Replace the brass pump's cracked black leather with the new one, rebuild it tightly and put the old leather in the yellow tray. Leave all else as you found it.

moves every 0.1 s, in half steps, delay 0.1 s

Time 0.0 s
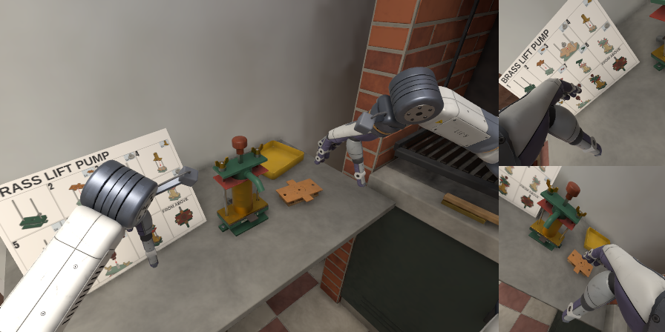C534 R547592376500600500441500581096t515488623i521606624m504606625r487607622l472604602e636581366 L443609340500600500559500419096t515512623i521394624m504394625r487393622l472396602e425597252

hold
B500495500
B500481500
B500465500
B500454501
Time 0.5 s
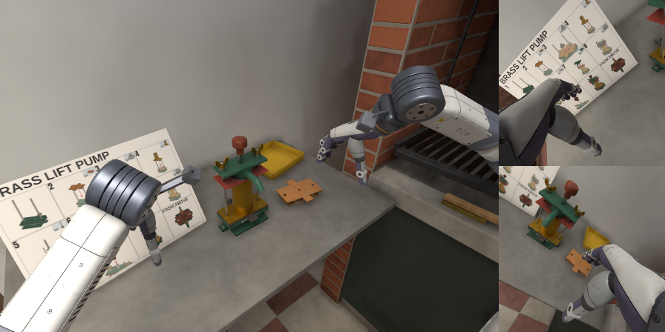C534 R548592377500600500441500581096t515488623i521606624m504606625r487607622l472604602e638581368 L444609341501600500559500419096t515512623i521394624m504394625r487393622l472396602e427597254

B499455501
B499464500
B500482500
hold
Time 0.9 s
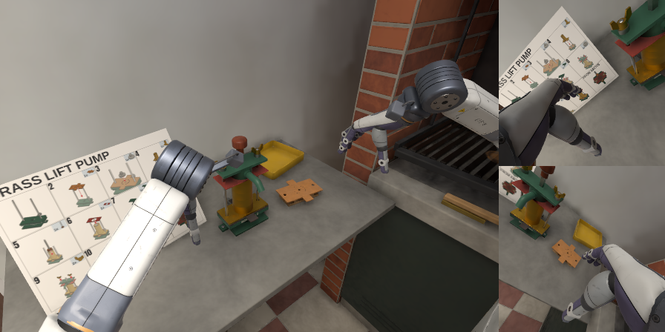C534 R566593389499600499441500581096t515488623i521606624m504606625r487607622l472604602e652581378 L461608353500600500559500419096t515512623i521394624m504394625r487393622l472396602e441597264

hold
hold
hold
hold
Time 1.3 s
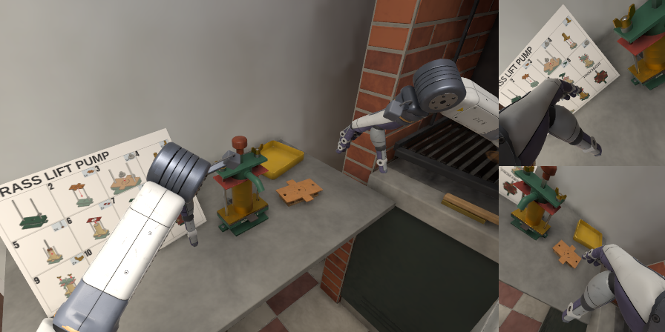C534 R564592388500600500441500581096t515488623i521606624m504606625r487607622l472604602e653581379 L460609352500600500559500419096t515512623i521394624m504394625r487393622l472396602e442597264

hold
hold
hold
hold
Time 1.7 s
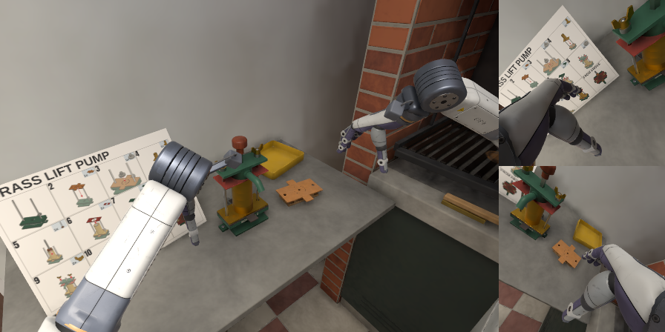C534 R564592388500600500441500581096t515488623i521606624m504606625r487607622l472604602e653581378 L460609352500600500559500419096t515512623i521394624m504394625r487393622l472396602e442597264

hold
Li499500500m500504500
Li498500500m500524497r500516501l500505502
Li496500500m501550480r500543492l502529507
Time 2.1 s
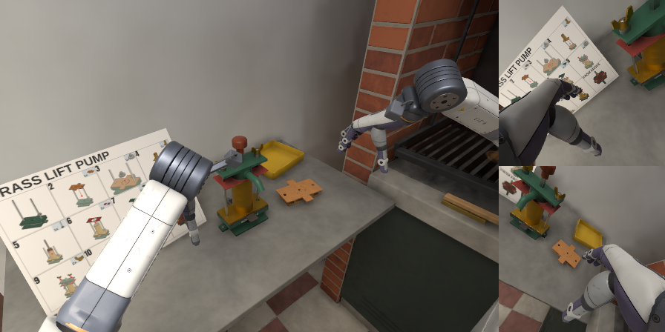C534 R564592388500600500441500581096t515488623i521606624m504606625r487607622l472604602e653581379 L460609352500600500559500419096t515512623i521394624m504395625r487393622l472396602e442597264

Li495500500m502554456r502561465l506557491
Lm502532457r503546448l507557463
Lm501511475l504531455
Ll500507469
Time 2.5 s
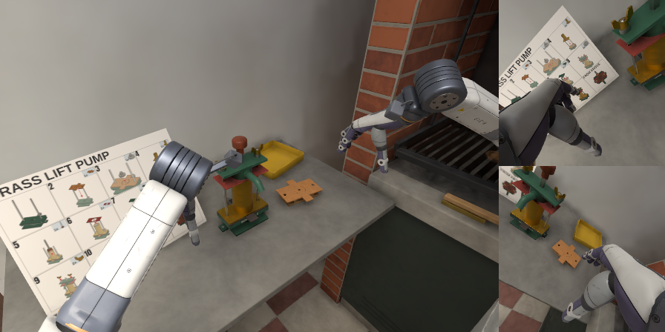C534 R564592388500600500441500581096t515488623i521606624m504606625r487607622l472604602e653581379 L460609352500600500559500419072t515512623i515396624m506455581r490460579l479461581e442597264

Lm500501495l500500490
Lr500500496l501499495
Ri499500500m500496500
Ri497500500m500476497r500484501l500495502 Lr500500498l500500498
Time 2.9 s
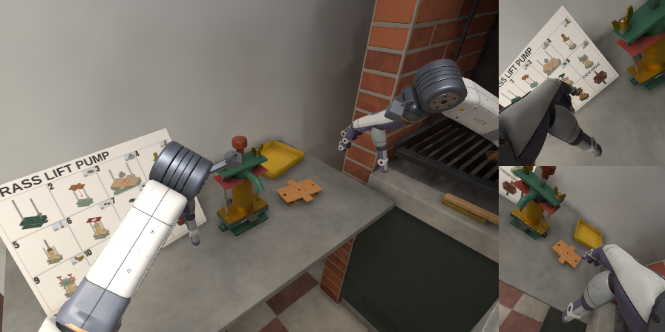C534 R564592388500600500441500581096t515488623i521606624m504606625r487607622l472604602e653581379 L460609352500600500559500419071t515512623i515396624m506456575r490460569l479462561e442597264

Ri496500500m501450480r500456492l502471507 Lr500500499
Ri495500500m502446456r502439465l506443491
Rm502468457r503454448l507443463
Rm501489475r502480460l504468453 Ll500499500
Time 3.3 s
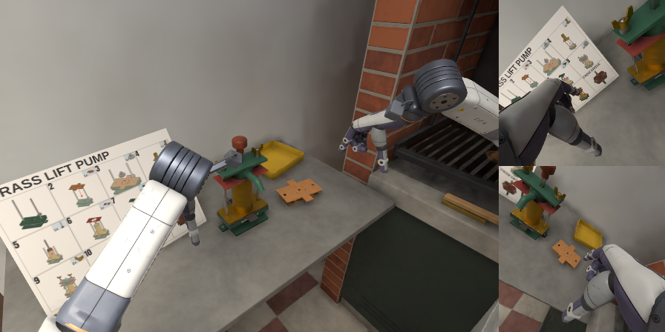C534 R564592388500600500441500581073t515488623i516605624m505548592r489548599l476556602e653581379 L460609352500600500559500419071t515512623i515396624m506456574r490460566l478462560e442597264

Rr501497482l501494469
Rm500499495l500501489
Rr500501495l501501496
Rt500503501i500494501 Lt500497501i500503501
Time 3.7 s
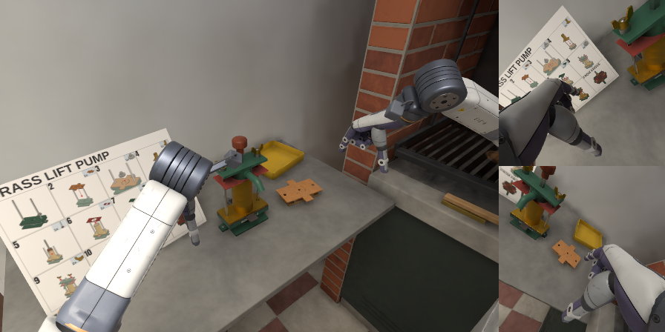C534 R564592388500600500441500581072t515488623i515605624m506544577r490539570l479539562e653581379 L460609352500600500559500419071t515512623i515396624m506456574r490460566l478461559e442597264

R487498504500496500500t500512502i500483502l500500499 L502490506500508500500t500488501i500512501
R469494509500490500500t500511501 L507476515500518500500t500489501i500512501
R445488517500482500500t500512500i500494500 L509460522500526500500t500488500i500510499
R424484523500478500500t500505500i500499500 L513454528500532500500t500497500i500501500
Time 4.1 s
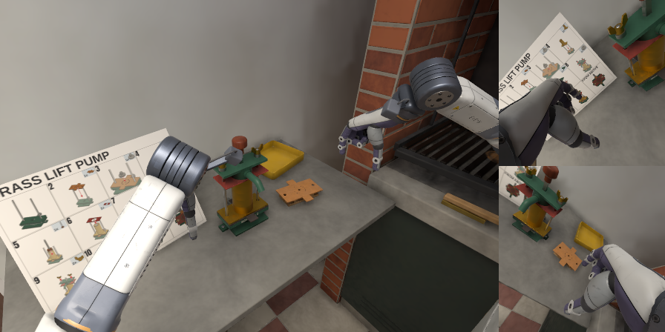C534 R561592389500600500438500578052t515499625i515590626m506544574r490540566l479539559e651582380 L461606354500600500553500415054t515501624i515409626m506456574r490460566l478461559e442596265

R408482528500472500500t500513501i501484500m500500499r500500499l500500499 L513450529500536500500t500482500i500516500m500500498r500499498l501500498
R401480531500470500500t500503500i500497500m500499500r500501500l501500500 L513448529500538500500t500495500i500505500m500501500r500499500l501500500
R397478532500468500500t501517499i501486499m500500498r500500498l500501499 L513448529502536499500t501483500i501516499m500500498r500500498l500500499
R397478532502468499500t500497499i500507499m500500501r500500501l500500501 L514448531502536499500t500506500i500492500m500500501r500500501l500500501
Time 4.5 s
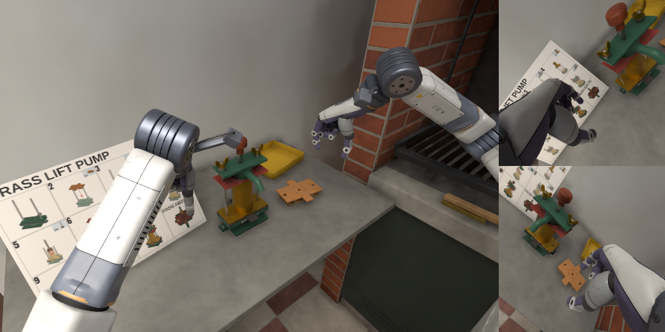C534 R544588394500600499424501566039t515509625i515582626m506543574r490541566l479539559e636581386 L463596359500600500532500405036t515489625i515419626m506457573r490460565l479461559e443592270

R397482534502470501500 L515450535500536500500
R397484534501474502500r500500501 L518452545500536500500
R403490532501480502500 L525462553500530500500
R410496528501486502500 L527474561500522500500
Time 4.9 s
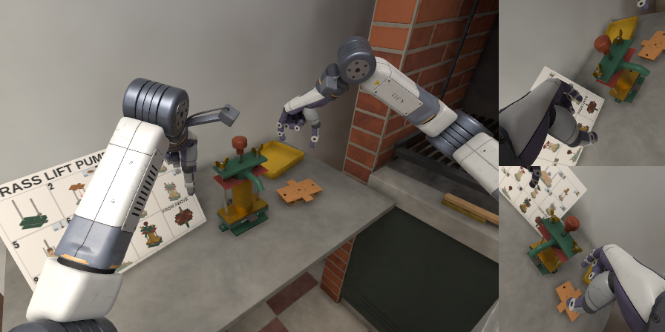C534 R524585400501600499413501550044t515506624i515587625m506544574r490540566l478539560e618580389 L466587366500600500509500400045t515494625i515412626m506456574r490460566l479461559e446586277

R429500522502492501500 L525488555500512500500
R449502518 L520496544
R472502511 L512500526
hold
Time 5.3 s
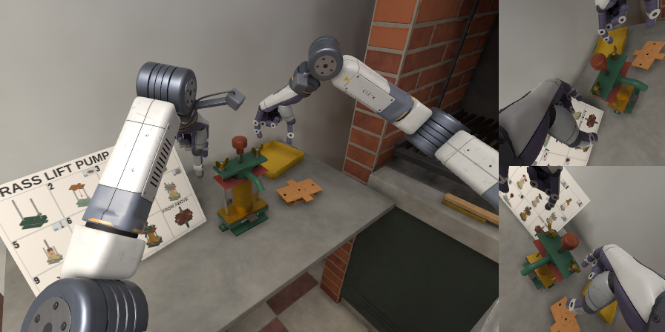C534 R511585404501600500411501546045t515506624i515587625m506544574r490540566l478539560e605578389 L470585376500600499501499400046t515495625i515412626m506456574r490460566l479461559e452582286

R498500501
hold
hold
R485512498 L507512515
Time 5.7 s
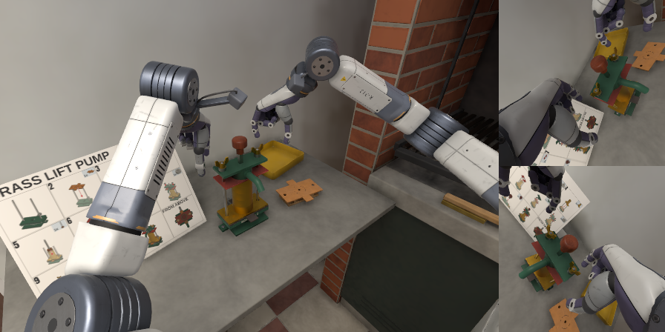C534 R510585405500600500411500546045t515506624i515587625m506544574r490540566l478539560e603578388 L471585377500600500501500400046t515495625i515412626m506456574r490460566l479461559e452582287

R470524499 L513526528502500499500
R466542498 L516544531
R476552497 L511552522
R494546494 L511544507
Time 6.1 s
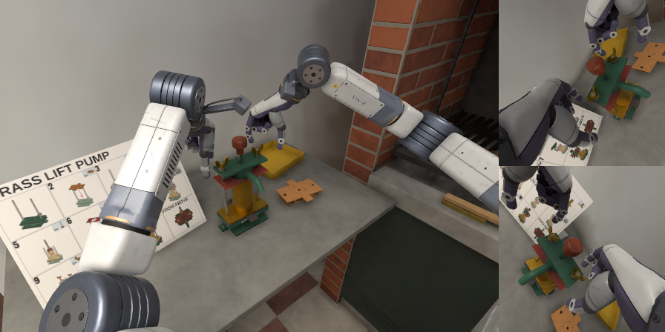C534 R506590404500600500411500546045t515506624i515587625m506544574r490540566l478539560e601579388 L473590381500600500501500400046t515495625i515412626m506456574r490460566l479461559e454584289

R507528488 L513528494
R516512485 L516512485
R519504480 L519504480e490500486
R522502476i500498501 L523502478e490498486
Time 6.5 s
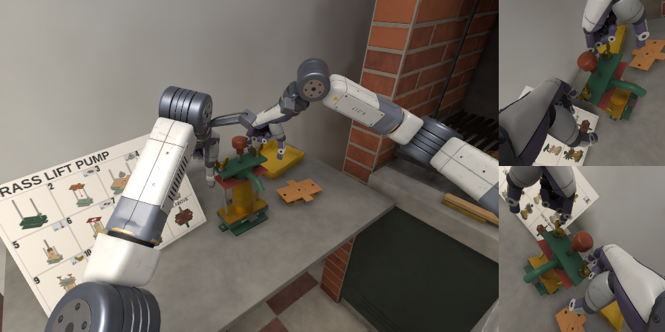C534 R507595402500600501411500546047t515506624i515592624m506544574r490540566l478539560e603583388 L475595380500600501502501400047t515495625i514409625m506456574r490460566l479461559e453588288

R523500474498500501500i501494501 L526500475i502505500e493502490
R525500471i502489502 L530500474i503509501
R525498471i503483503 L532498474i505514502
R521498475i504477504 L530496476i506519503
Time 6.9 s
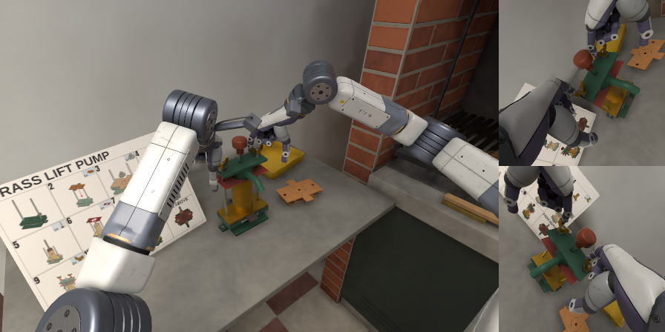C534 R509596400499600500412499547053t515505624i512604622m506544574r490540566l478539560e606583389 L476596378500600501504501400052t515495625i511399623m506456574r490460566l479461559e452589286

Ri505471505 Li507524504
R516496478i505467504 Li507529504
Ri506463504 Li508532504
Ri505461503 Li508535503
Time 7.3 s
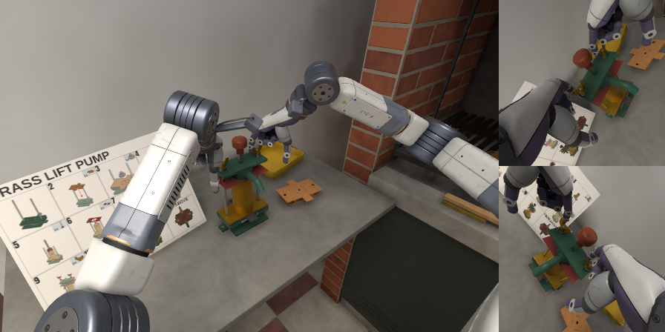C534 R510596399499600500412499547053t515506624i513605622m506544574r490540566l478539560e608583389 L477596377501600501505501400054t515495625i511396621m506456574r490460566l479461559e451589285

Ri502476499 Li509538503
Ri499509500 Li508535501
Ri498519500 Li500499501
Ri498519500 Li497483501
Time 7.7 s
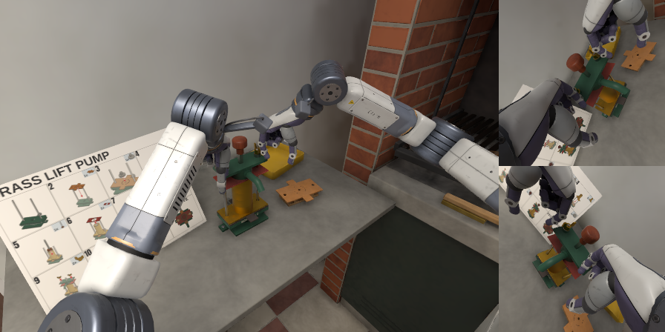C534 R513595396499600500411499546038t515506624i517574626m506544574r490540566l478539560e608584389 L481595375500600501502501400035t515495625i519434624m506456574r490460566l479461559e452589286

Li496481501
Li497488500
R501496498 L502496499
L500498500
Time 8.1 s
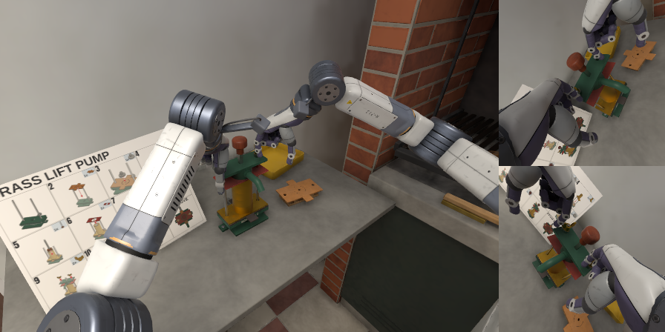C534 R512595397500600500411500546045t515506624i516588625m506544574r490540566l478539560e608584389 L480595375500600500502500400045t515495625i515413626m506456574r490460566l479461559e452589285

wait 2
Li500499499
hold
R506500505 L506500505
R516500512 L518500511i500499500
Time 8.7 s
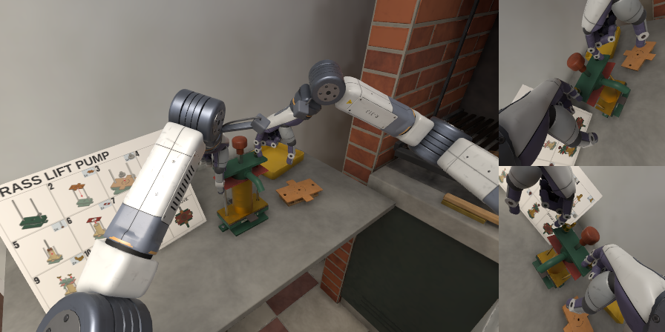C534 R512595397500600500411500546045t515505624i516588625m506544574r490540566l478539560e608584389 L480595375500600500501500400045t515495625i515413625m506456574r490460566l479461559e452589285

R524500524 L524498524
R523500541 L522500537
R511500551i499501500 L508500546i500498500
R494502550 L495502544
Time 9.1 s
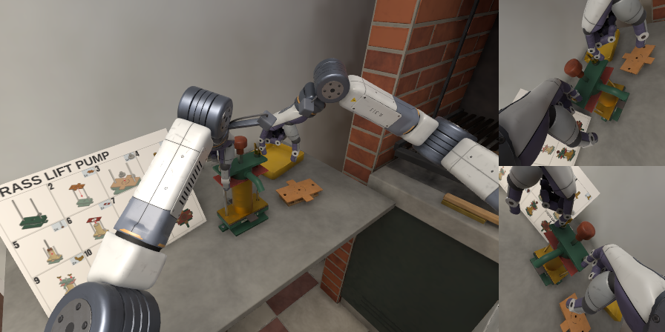C534 R515595400499600500411500546045t515505624i516587625m506544574r490540566l478539560e611584389 L484595378500600500501500400046t515495625i515412625m506456574r490460566l479461559e454588289

R480500537 L479500534
R467498523 L467498523
R462498505 L459498510i500501500
R461500489 L457498496
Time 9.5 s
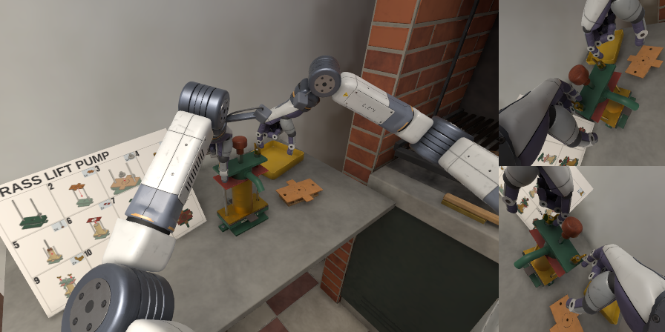C534 R513595408500600499411500546045t515505624i515588625m506544574r490540566l478539560e608583389 L481595385500600500501500400046t515495625i515412625m506456574r490460566l479461559e457586293

R467502475 L463500482
R474500462 L470500470
R488500455i501502500 L484502463
R507498454 L502500460
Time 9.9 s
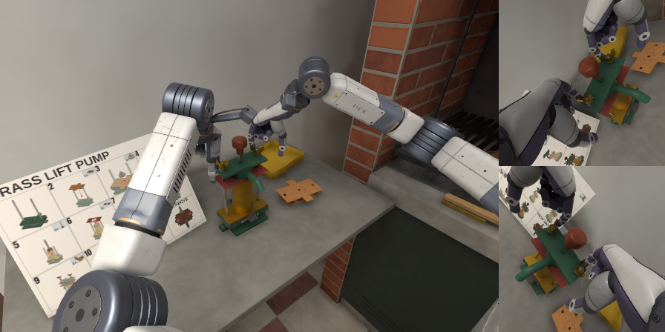C534 R507595405500600500411500546045t515505624i514588625m506544574r490540566l478539560e603582388 L475595384500600500501500400047t515495625i516410625m506456574r490460566l479461559e455587290

R527498465 L523500466
R540498481 L539498476i500504501
R543498504i501497500 L544498493i500505501
R540500521i501495500 L544498507
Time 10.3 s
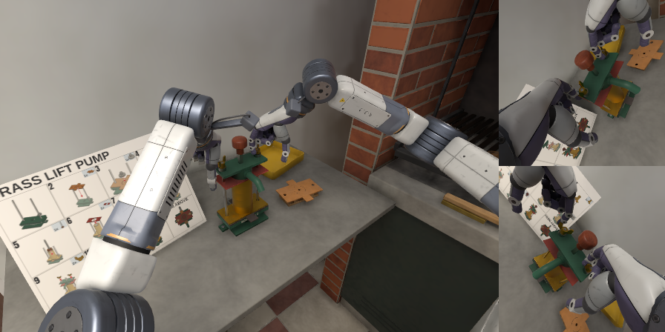C534 R510595399500600500411500546047t515505624i515592625m506544574r490540566l478539560e606583389 L477595377500600501502501400047t515495625i514410625m506456574r490460566l479461559e452589286

R528500535 L536498522i502504500
R515500543i499495501 L525500534i502501500
R497500545i498496501 L508500539
R481500539 L491502538i501496500
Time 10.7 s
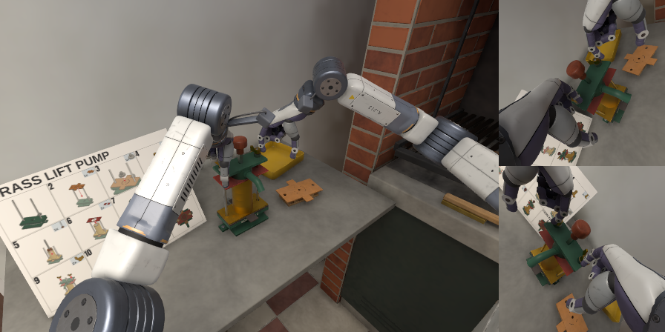C534 R515594403500600500411500545044t515506624i517586625m506544574r490540566l478539560e611583389 L483594380500600501502501400043t515495625i514417626m506456574r490460566l479461559e455588290

R466502525i498501500 L472502532i501495500
R458502505i498504499 L460502519i501493500
R460502487i498506499 L455500503i500493499
R466500471i499507499 L456500486
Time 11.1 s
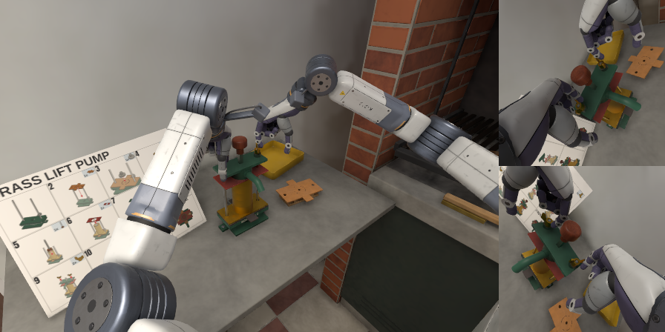C534 R511594408499600500411500546042t515506624i515582626m506544574r490540566l478539560e606582389 L480594386500600500501500400044t515495625i517415626m506456574r490460566l479461559e457587293

R479500460i500507499 L465500473i498497499e477500474
R494498454i501505500 L480500462e476504470
R512498457i502502500e511508501 L498498461i498502500e479504473
R528498468 L518498463i498504501
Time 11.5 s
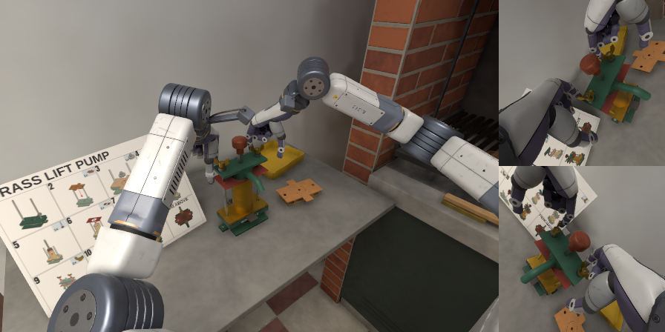C534 R507595403500600500411500546047t515506624i513592624m506544574r490540566l478539560e603582389 L474594382500600500501500400048t515495625i516407625m506456574r490460566l479461559e454587289

R538500488i503496501 L532500474i499506501
R542498508i502494501 L542498487i500507501
R537498524i501492501 L543500504i501508501
R526500536i500491501 L541498519
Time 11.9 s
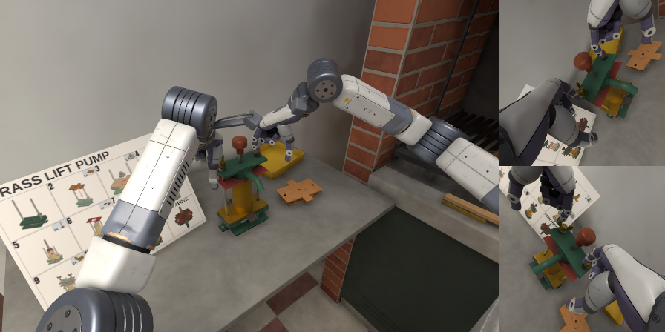C534 R511594399499600500411500546048t515505624i516595625m506544574r490540566l478539560e608583389 L477594377500600501502501400048t515495625i513408625m506456574r490460566l479461559e452588286

R512500545i499492501 L530500530
R493500546 L514500540i502500500
R476500537i498499500 L494502542i502498500
R462502520i498502499 L475502535i502496500
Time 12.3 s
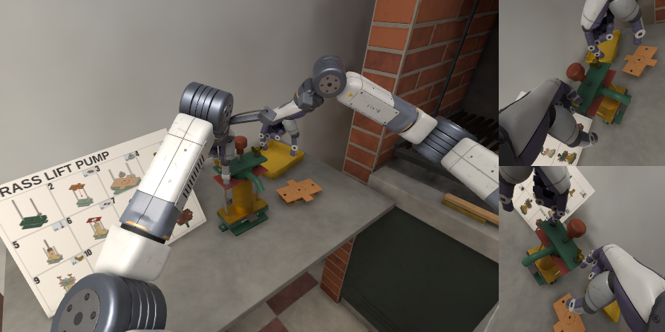C534 R515594405500600500411500546043t515505624i517584626m506544574r490540566l478539560e610583389 L483594380500600501502501400043t515495625i514417626m506456574r490460566l479461559e456587291

R458502500i498505499 L463502522i501494500
R461502481i498507499 L456500507
R469502468i499508500 L455500491i499494499
R482500455i500507500 L459500477i498495499
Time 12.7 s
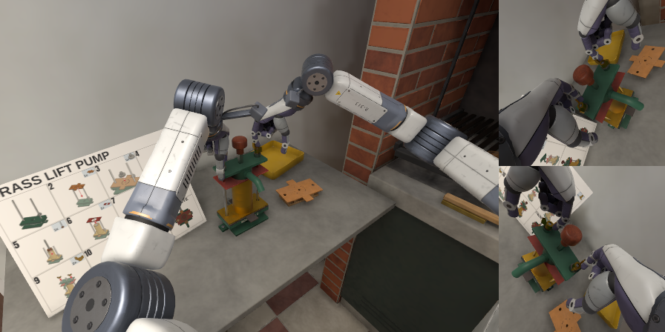C534 R509594408500600500411500546042t515506624i514582625m506544574r490540566l478539560e604582389 L480594386500600500501500400044t515495625i517416626m506456574r490460566l479461559e457586293

R499498454 L475500466
R516496457i502501500 L493500458i498501500
R534498475i503498500 L515498462i498504500
R542498493i503496501 L530498470
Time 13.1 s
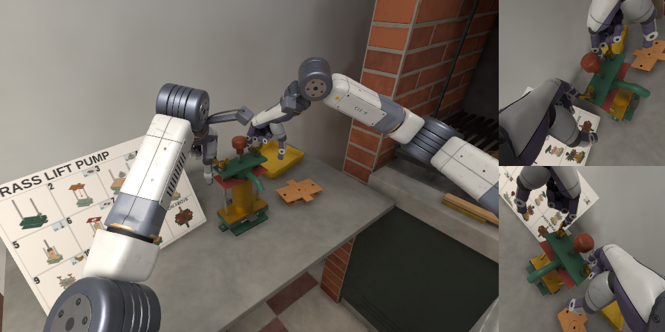C534 R507594400500600500411500546048t515506624i513593625m506544574r490540566l478539560e604582389 L474594381500600501501501400048t515495625i515406625m506456574r490460566l479461559e453587288

R541500512i502494501 L541498485i500506501
R534500529i501493501 L544498499i501507501
R521500540i499492500 L542498514
R506500546i498493500 L534500529i502504501
